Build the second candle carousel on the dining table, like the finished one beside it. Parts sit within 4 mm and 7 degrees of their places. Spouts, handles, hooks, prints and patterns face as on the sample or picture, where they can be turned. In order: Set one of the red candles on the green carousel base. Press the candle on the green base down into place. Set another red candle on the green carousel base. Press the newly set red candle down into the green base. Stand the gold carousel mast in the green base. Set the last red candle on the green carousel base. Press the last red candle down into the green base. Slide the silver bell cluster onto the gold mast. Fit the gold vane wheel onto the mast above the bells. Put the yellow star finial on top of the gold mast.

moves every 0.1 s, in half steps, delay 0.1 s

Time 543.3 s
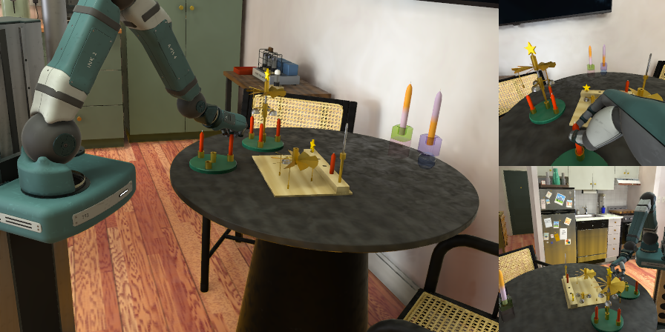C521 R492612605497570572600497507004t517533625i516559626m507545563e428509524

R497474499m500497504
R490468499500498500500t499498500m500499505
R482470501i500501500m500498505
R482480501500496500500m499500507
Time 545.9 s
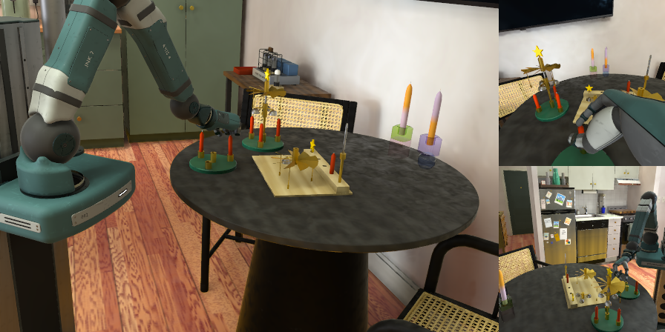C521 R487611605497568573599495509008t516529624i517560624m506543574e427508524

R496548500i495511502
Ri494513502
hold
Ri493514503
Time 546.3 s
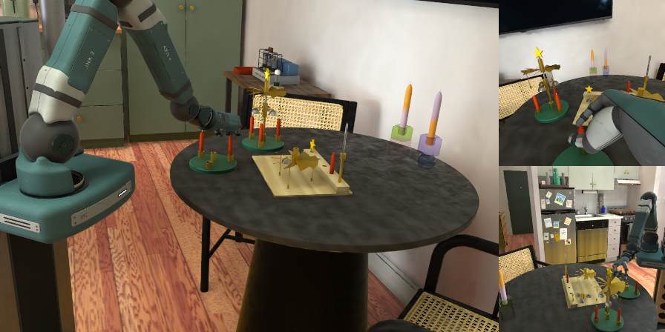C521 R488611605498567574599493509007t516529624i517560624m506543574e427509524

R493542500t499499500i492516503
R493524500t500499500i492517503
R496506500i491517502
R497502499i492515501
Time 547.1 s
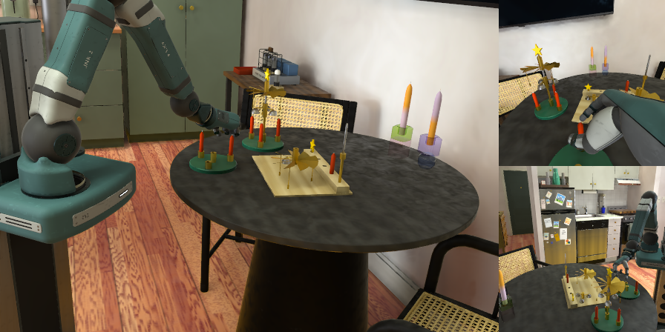C521 R487610604496570572600497509018t515528624i513578627m506543574e425507521

R542468445497514499500i502488498
R562474440497516499500i502490499
R574482437497518499500
R584488441497518499500
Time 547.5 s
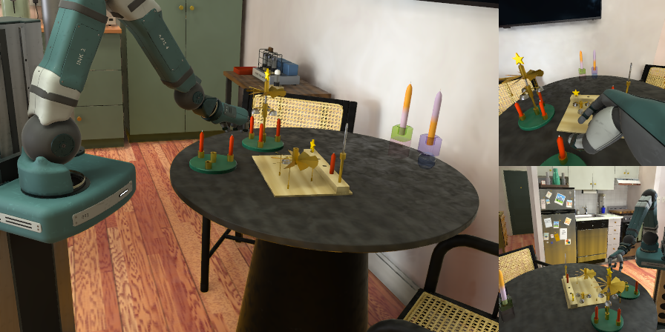C521 R495604593503571571600497500013t515528624i515568626m506543574e422504514

R587492443497518499500
R590494444497518499500i500499499
R590496444499518498500
R591498446499518498500
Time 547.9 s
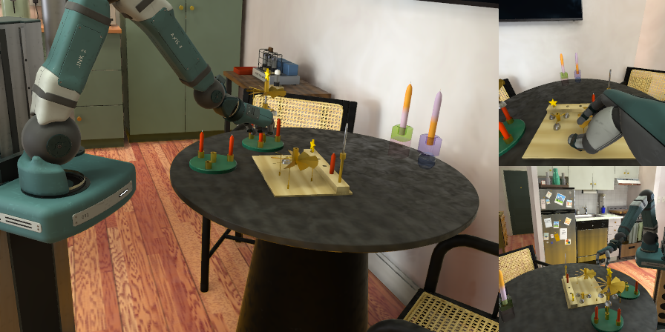C521 R514602581512572568599496486011t515528624i515566626m506543574e427505512

R592498448497516499500
R593498449498516501500
R593498449500516500500
R591498450500514500500
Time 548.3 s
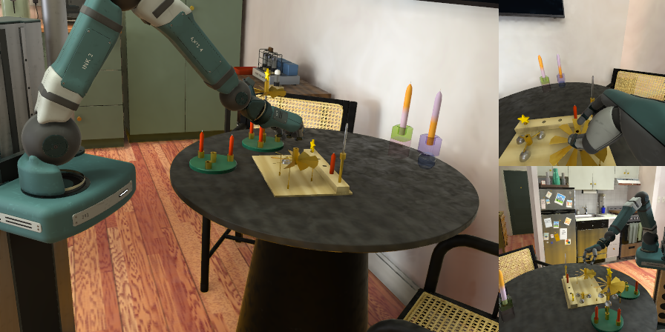C521 R534601570521573566596496474011t515528624i516565625m506543574e436508512

R590498451498514501500
R586500456498512501500
R579500460500510500500
R560500469500508500500
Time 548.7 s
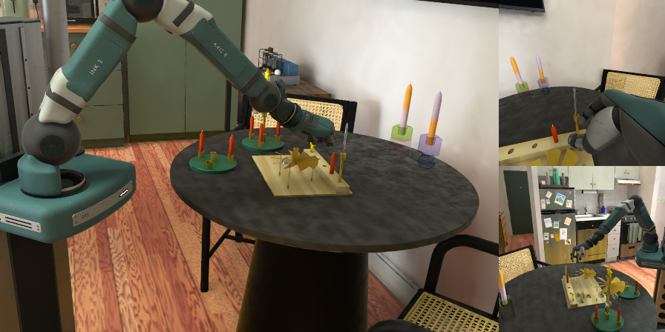C521 R554601561526573563593497464011t515528624i516565625m506543574e445513511

R542500477500506500500
R525504487
R512506497
hold
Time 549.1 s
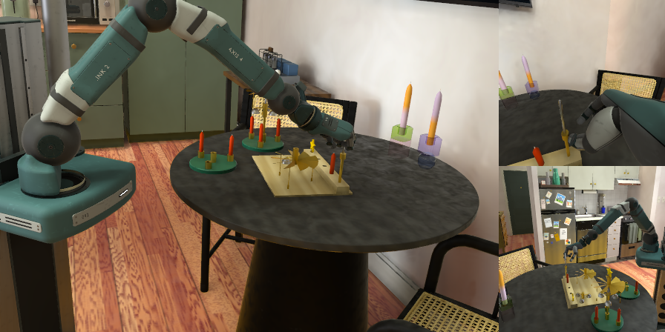C521 R564601557529574561592498460011t515528624i516565625m506543574e451517511

R500500500
hold
hold
R502510508
R507522516500498500500
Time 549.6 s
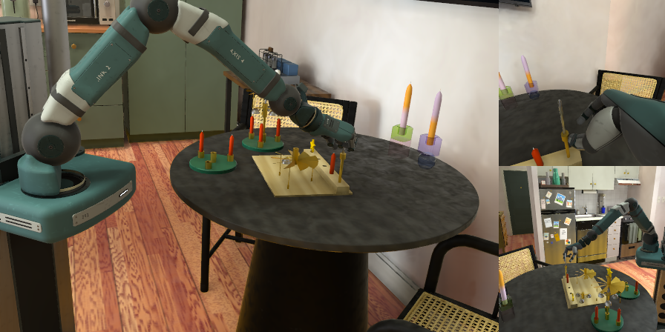C521 R565602557529573561592497460011t515528624i516565625m506543574e452518511

R511530526500496500500
R511532526
R510524520500498500500
R505516513500498500500
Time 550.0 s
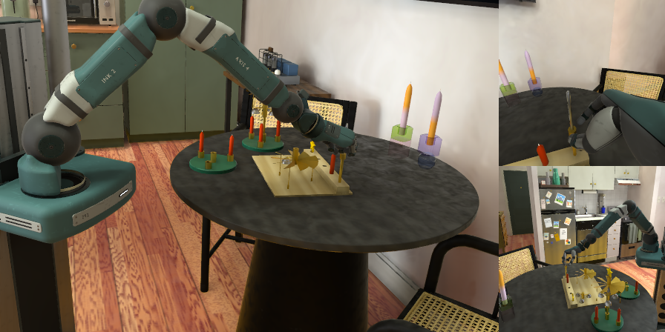C521 R567607562527573562593497462011t515528624i516565625m506543574e456522513

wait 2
R500500500
hold
Rt500505500i500497500
hold
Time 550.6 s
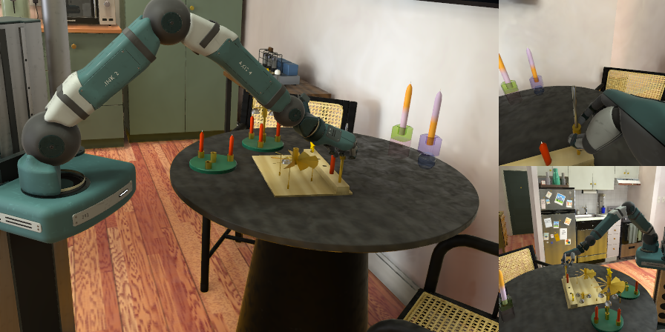C521 R567609563527573562593497463011t515528624i516565625m506543574e457524514

Rt500505500i500497500
Rt500505500i500496500
Rt500505500
Rt500501500i499500500
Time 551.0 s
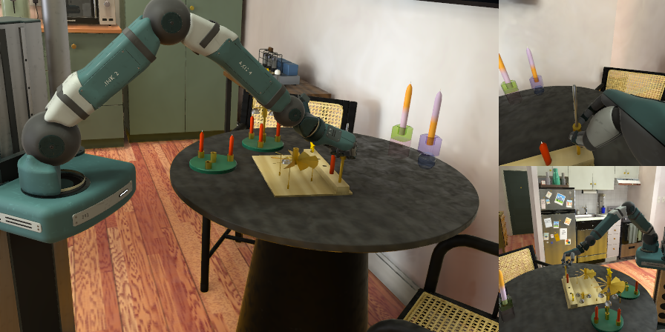C521 R567609563527573562593497463005t516533625i516562625m506543574e457524514

Rt500505498i500496498m500500499
Rt500509497i501490497m500500497
R500498500t501512495i502488496
R500488500t501512496m500500497
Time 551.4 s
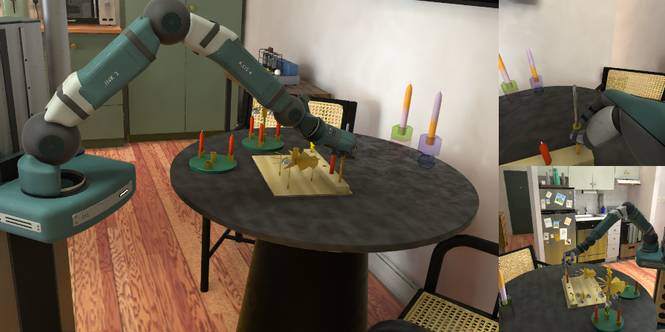C521 R567609563527573562593497463003t515535624i515562625m506543573e457524514

R500474500t501513496i502488496m500500497
R500460500t501512496m500500497
R497450502m500500497
R485440506500498500500m500500497
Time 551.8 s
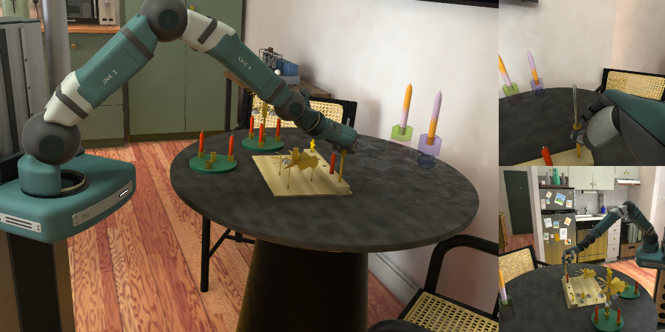C521 R567604563527573562593497463002t515535624i516561625m506544569e455522514

R471432515501496497500
R447436525501494497500m500500497
R427444534502490499500
R415454541502488499500m500500497
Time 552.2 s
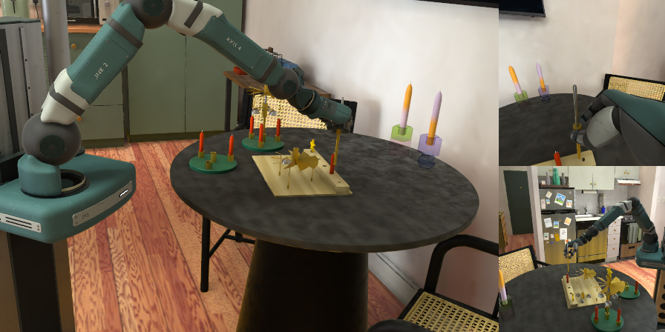C521 R561591566526573563594496466002t515535624i516561625m506544566e447515512

R410464544502488499500
R407476546500486500500
R405484547500484500500m500501499
R404490546500484500500
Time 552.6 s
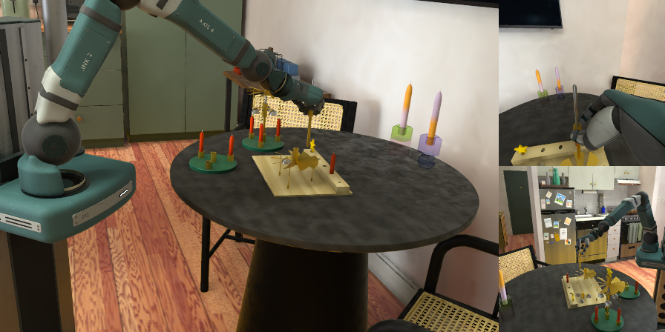C521 R541583575521572566597496474002t515535624i516561625m506544563e433507511

R402496547501484502500
R402502547501484502500
R401506545500482500500
R400512543498482501500
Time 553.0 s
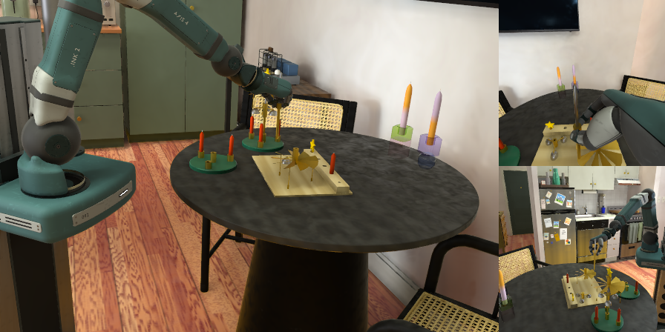C521 R520582584513572569599496486002t515535624i516561625m506545563e422502508

R403518544498480501500
R403524544498480501500
R403528541499480503500
R410532537499482503500
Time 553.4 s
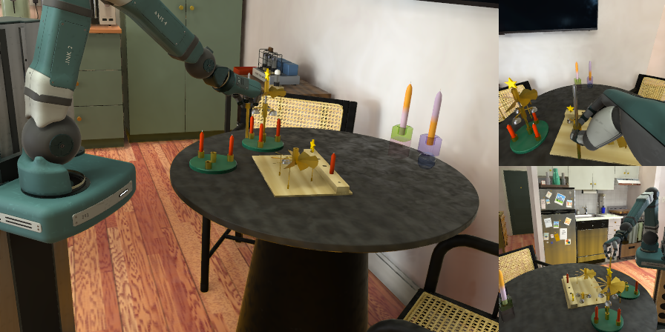C521 R499586593503572569600496500002t515535624i516561625m506545563e414501507

R419534532499482503500
R434530525498486501500
R453524519498490501500
R474518511
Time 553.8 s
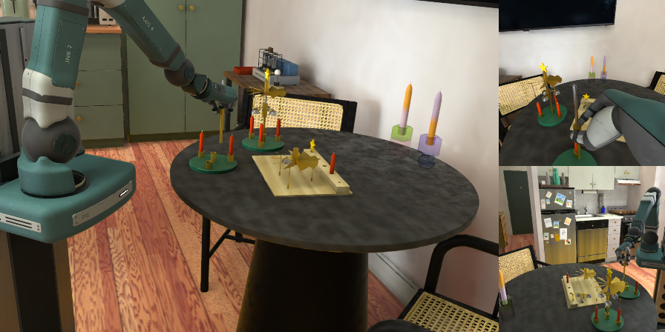C521 R482593599494573568599497512002t515535624i516561625m506545563e412500507

R490512506500498500500
R495506503
hold
hold
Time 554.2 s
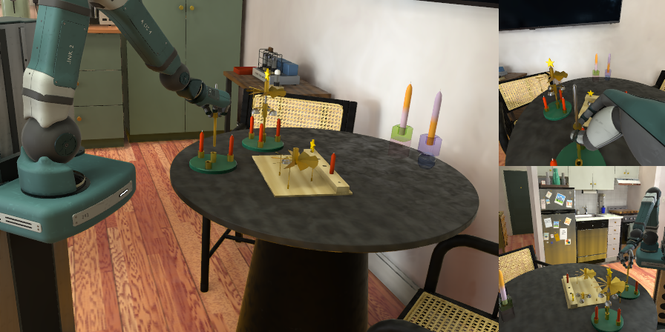C521 R479595601492573568599497515002t515535624i516561625m506545563e412501509

R500500500
hold
R498508501500500500500
R498514501
R498518501
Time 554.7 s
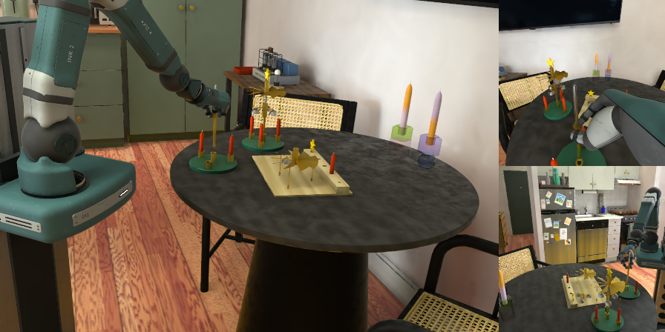C521 R478596601492573568599497515002t515535624i516561625m506545563e413501509

R499518498
R499514498
R500510500
R500508500
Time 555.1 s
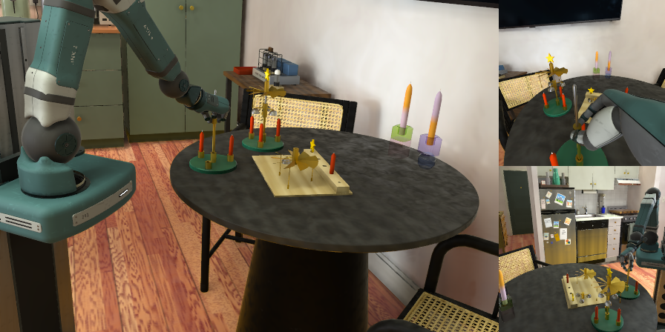C521 R478600601492573568599497515002t515535624i516561625m506545563e415502511

R500508500
R500506500
hold
hold
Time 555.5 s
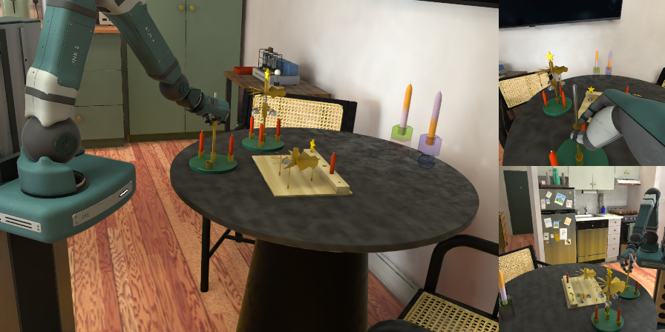C521 R478602601492573568599497515002t515535624i516561625m506545563e416502513

hold
R499506498
R499514498
R500522500
R500524500
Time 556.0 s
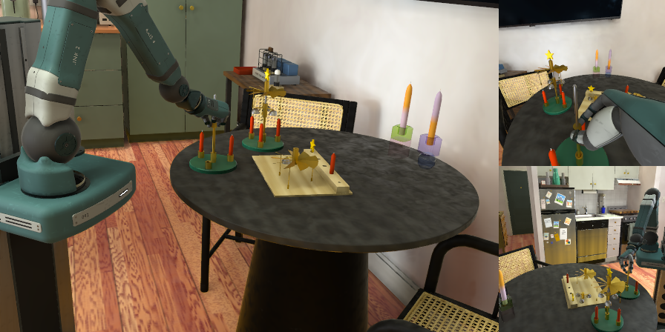C521 R478603601492573568599497515002t515535624i516561625m506545563e416502514

R500520500
R500514500
hold
R500502500
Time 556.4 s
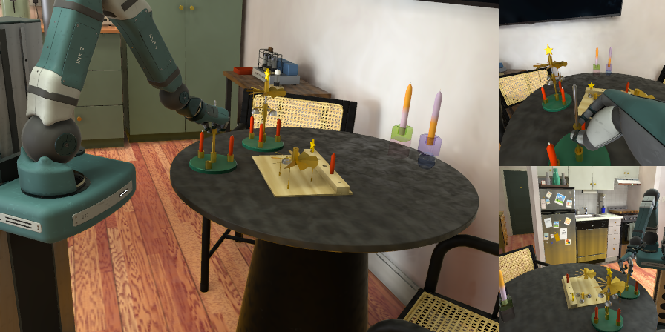C521 R478608601492573568599497515002t515535624i516561625m506545563e419504516

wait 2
Rt501506498i501494498
R499498498t499500500i500499500
R501496497t500498500i500502500
R501494495t500498500i500503500
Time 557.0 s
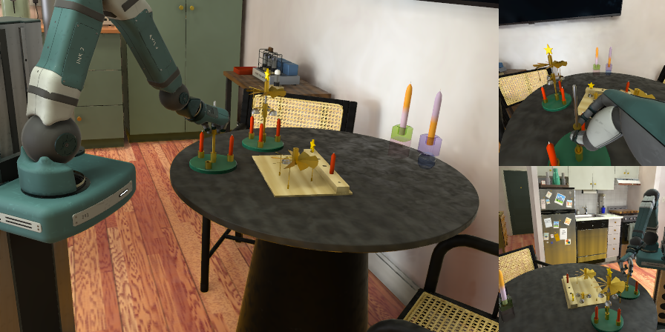C521 R478608601492573568599497515004t515534624i516562625m506545563e419504516

R503492489500502500500i500502500
R505488481500504500500
R517484474500506500500t500497500i500499500m500500502
R533482469497508499500i500499500m500499507
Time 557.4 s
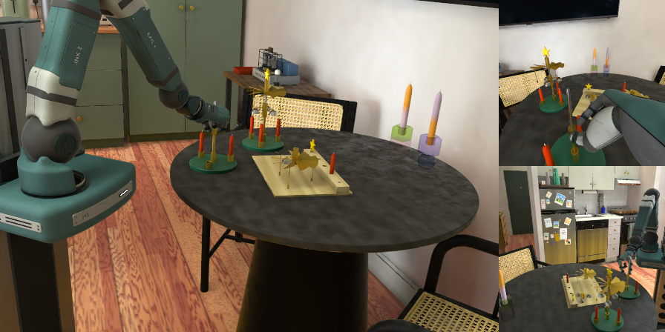C521 R479606598494573568599497513007t515533624i516564625m506545563e418503514

R556480462496512500500i499500500m500500506
R576478452495516499500m500500503
R589482450495518499500t500499500m500498504
R595486453495518499500m500499505
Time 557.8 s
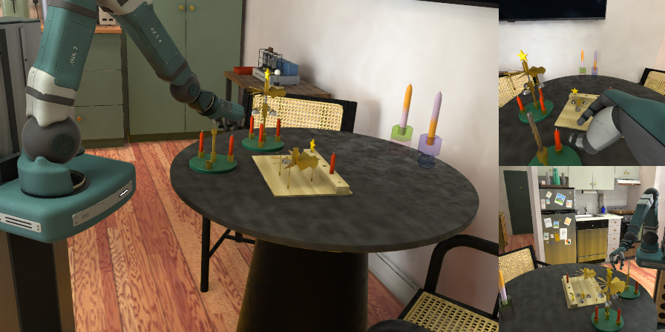C521 R493601589501575566600497503009t515530624i515564625m506544568e417502510

R599492455495516499500m500500505
R601496459495516499500m500500502
R603500462496516500500m500501502
R604504464496514500500
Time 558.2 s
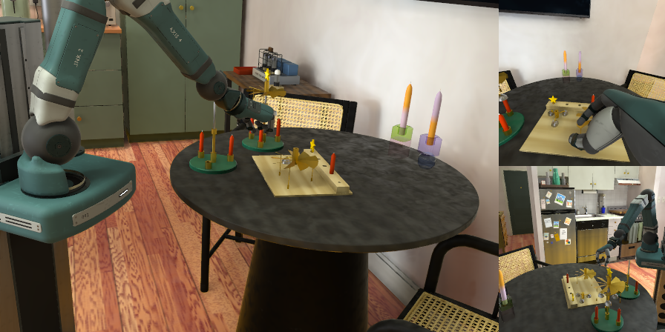C521 R514600580508578562600497491009t515529624i515564625m506543573e424504511

R604508468496512498500
R605512470497512499500
R604516475497510499500
R603518478497510499500
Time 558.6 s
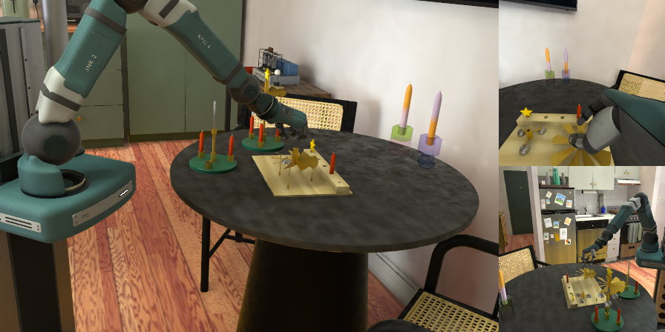C521 R537602575514580559598497482009t515529624i515564625m507544574e436509513

R599520483497508499500
R590522486497506499500
R572520492499506498500
R552516494500504500500
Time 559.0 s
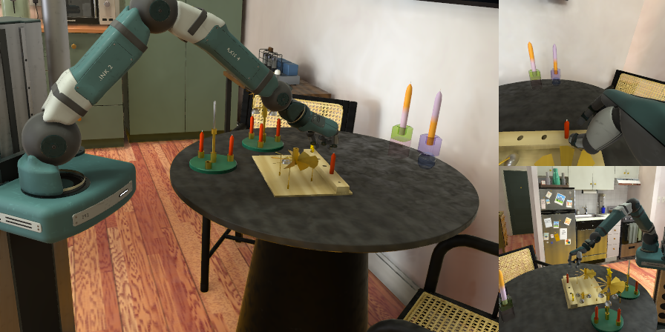C521 R557607572516581556597496477009t515529624i515564625m506544574e450518516

R530512499
R514510503
hold
hold
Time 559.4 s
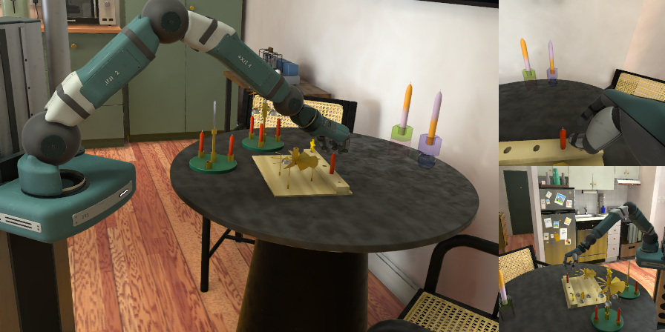C521 R563609572517581556597497476009t515529624i515564625m506544574e456523518

hold
R501510509500498500500
R504520519
R506528526500496500500
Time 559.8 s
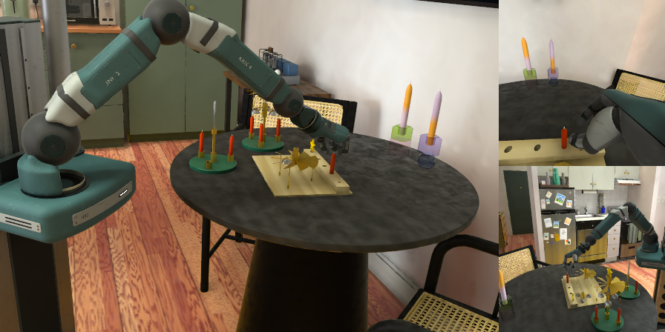C521 R563611573516581556597497476009t515529624i515564625m506544574e456524518

R506528529499496498500
R504522523
R504514514502498499500
R501506506
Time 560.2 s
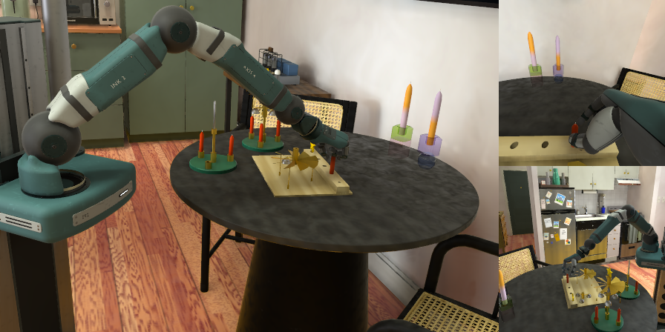C521 R564616579515581556598496479009t515529624i515564625m506544574e460529521

R499502503500500500500
hold
hold
Rt500504500i500496500
R499500498
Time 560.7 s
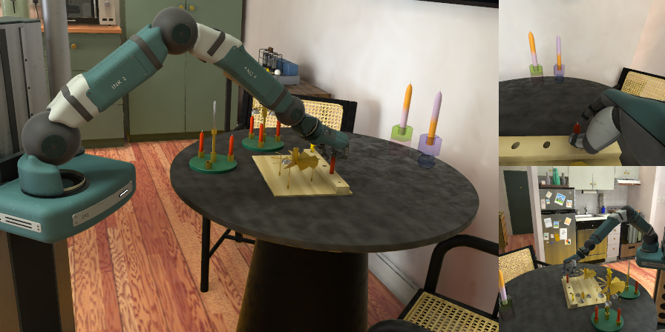C521 R564617579515581557598496479009t515529624i515564625m506544574e460530522

Rt500504500i500495500
Rt500504500i500495500
Ri500495500
Rt500501500i500498500
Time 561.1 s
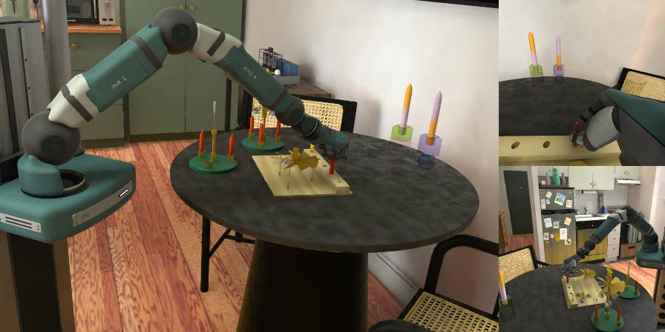C521 R564617579515581557598496479003t515534624i516559626m506544575e460529522

Rt501503499i501496499m500500499
R500502500t501507498i501493497m500500497
R500500500t501510497i502490496
R500488500m500500497
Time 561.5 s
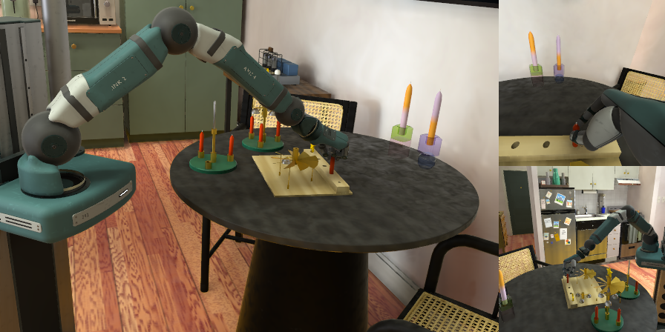C521 R564617579515581557598496479001t515534624i516557625m507544573e460530522

R500474500t501511497m500500497
R500460500m500500497
R498450501i501491497m500500497
R487440501500498500500
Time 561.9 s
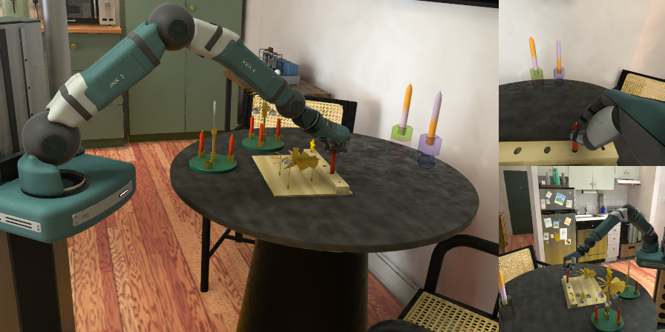C521 R564610579515581557598496479001t515535624i516557625m507544569e458527521

R473432505m500500497
R442438509501494497500
R417450512502492496500
R400464515501490497500t501509497m500500497
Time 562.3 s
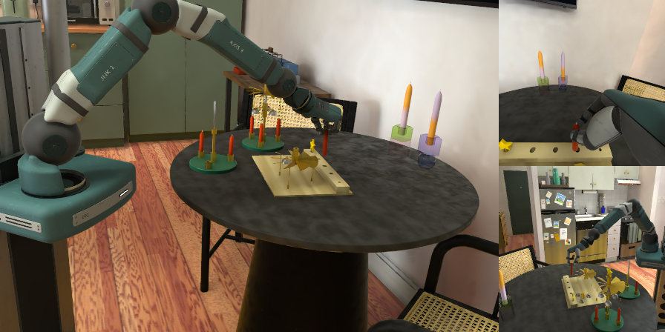C521 R555597581515580557598495482001t515535624i516557625m507544566e450519519

R394480517502488499500
R391494516502488499500
R389502517500488500500m500501498
R388508515500486500500
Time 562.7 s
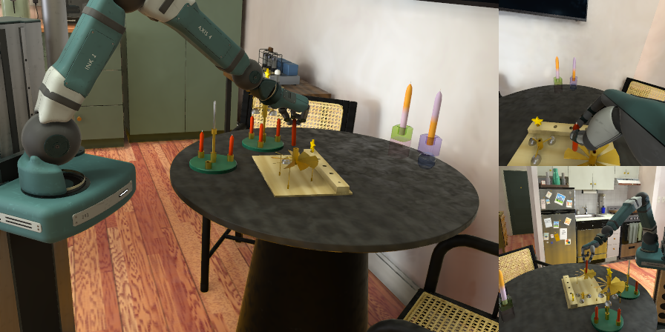C521 R532593583512580559599493490001t515535624i516557625m507544564e435509515

R390514514500486500500
R390518514501486502500
R392522513499486503500
R392528513499484503500
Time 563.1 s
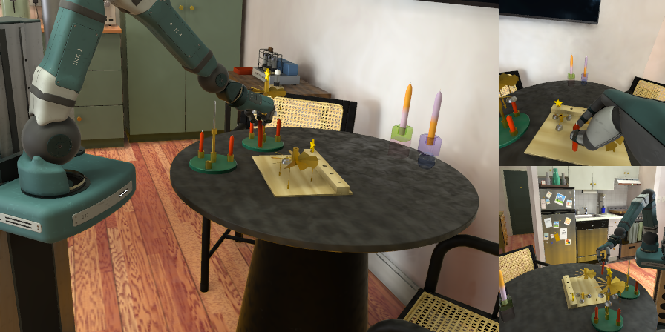C521 R508596586506579561600493500001t515535624i516557625m507545563e423503511

R393530512498484504500
R398532509498484504500
R406532507498484504500
R425530507498488504500
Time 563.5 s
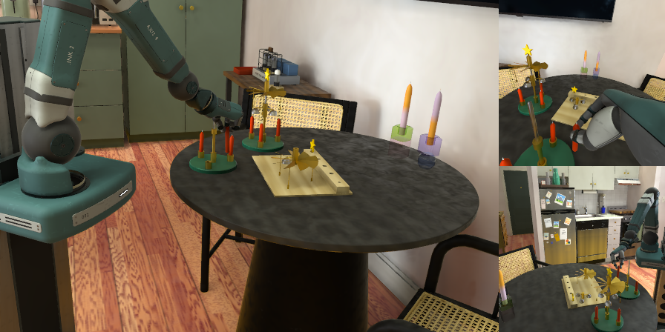C521 R486603587498580559599494511001t515535624i516557625m507545563e415501508

R445524505498490504500
R467518503
R483514503
R495508503500498500500
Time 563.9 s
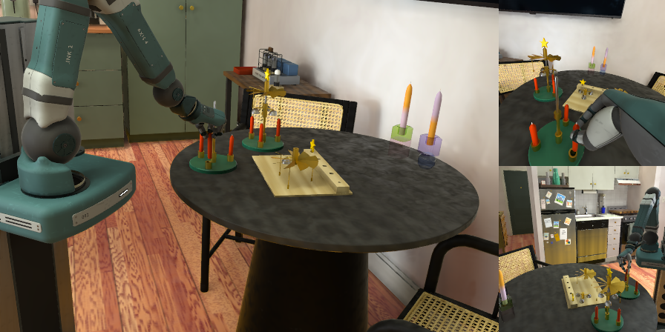C521 R476608587493581558598496517001t515535624i516557625m507545563e413501508

hold
hold
R498500501
R497502502
R498504501
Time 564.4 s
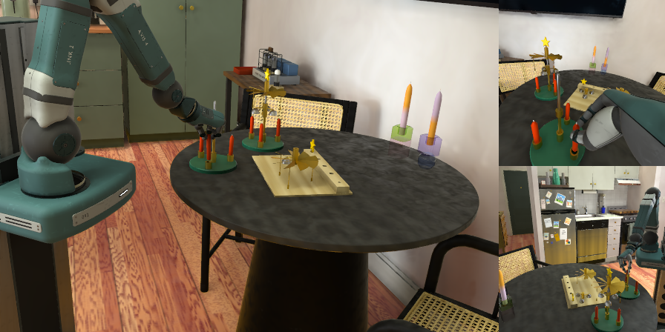C521 R476609588493581558598496518001t515535624i516557625m507545563e413501508

R500506500
R500508500
R500508500
R500510500
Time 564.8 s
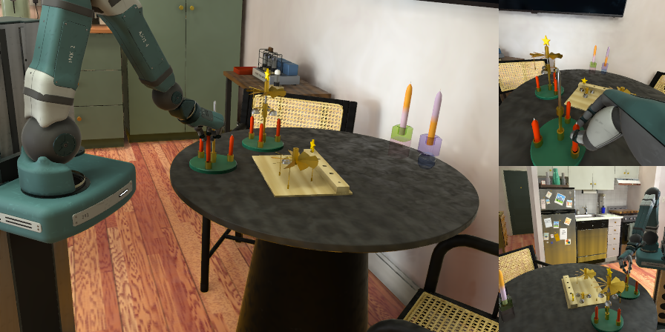C521 R475610588493581558598496518001t515535624i516557625m507545563e414501509

R499510498
hold
hold
R500504500
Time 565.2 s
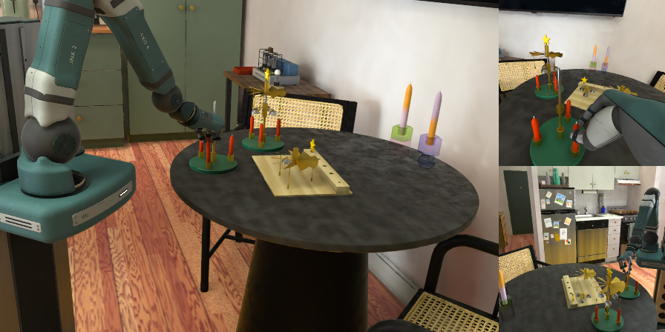C521 R475611588493581558598496518001t516535624i516557625m507545563e415501510

hold
Rt500511496i502489496
R498506501t500512496i502488496
R498508501
R500510500
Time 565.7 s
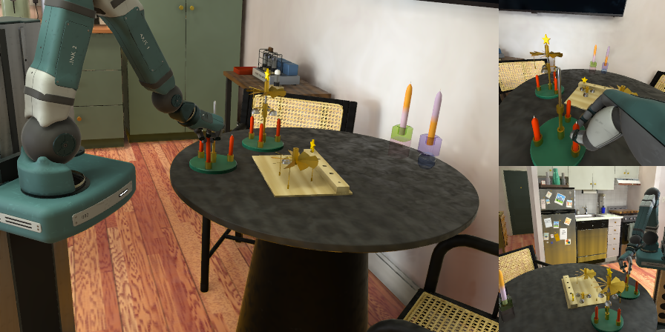C521 R475611588493581558598496518001t516536624i516557625m507545563e415501511

R500510500
hold
hold
R499504498t499509497i501491497
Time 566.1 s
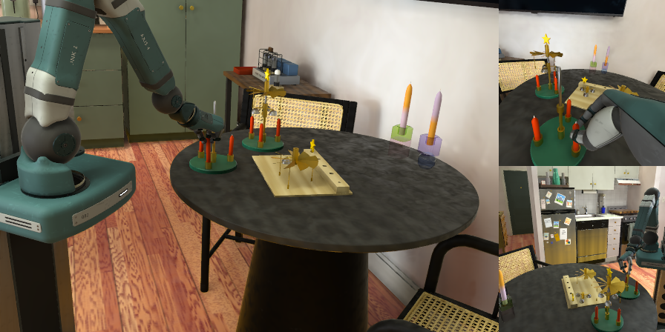C521 R475612588493581559598496518001t516536624i516557625m507545563e416502511

R499500498t500503499i501497499
R500498500t500499500i500501500
R500494500t501497500i500503500
R500484500t500496500i499504500
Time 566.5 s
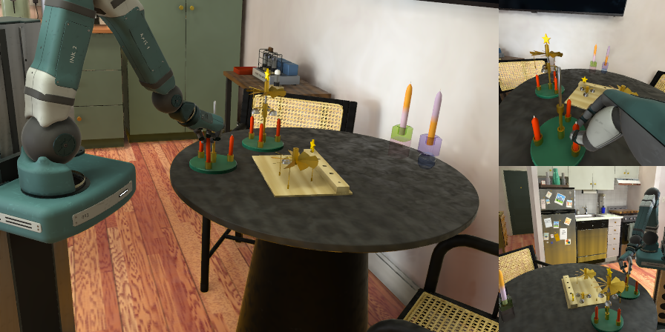C521 R475611588493581558598496518003t516534624i516559625m507545563e415502511

R496474500
R488468500500498500500i500503500m500500501
R481468500500496500500i500502500m500499505
R479480501500496500500t500499500i500502500m500499504
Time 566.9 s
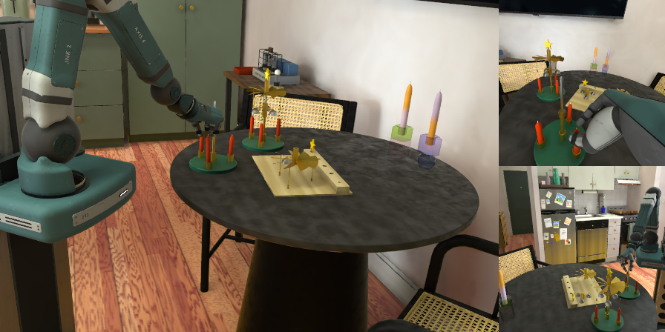C521 R474606588492581558598496519008t516531624i516562625m507545563e412500507

R482494501500496500500t499499500m500499507
R489500502m500500503
hold
Rm499500502
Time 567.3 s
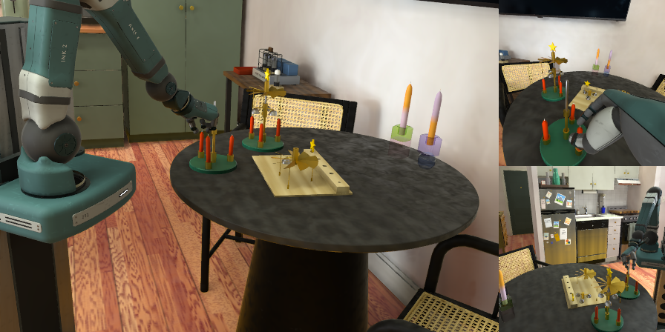C521 R470604588491581558598496521009t515530624i516564625m507544569e409499504

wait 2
R499506498m500500502
R499510498m500500502
R502512499m500500502
R502512499m500500502
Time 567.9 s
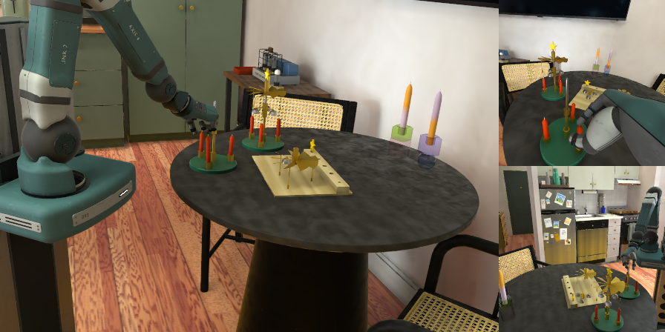C521 R470605588491581558598496521009t515530624i516564625m506544572e409500505

R502514496
R502520496i499501500
R502524496498502501500i498503501
R502526496i498505501
